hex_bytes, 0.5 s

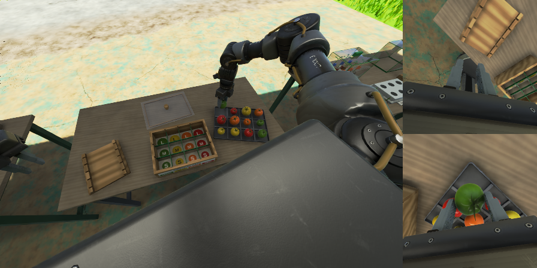R 128 605 578, 0 100 0, 65 0 76, 55. L -518 403 125, 0 100 0, 63 0 78, 26. Base. Head -28 59. Camera 710, 0 86 51, 100 0 0

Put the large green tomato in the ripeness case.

97936E63E7FC7FE75886A800800800800800800C28800800800800800
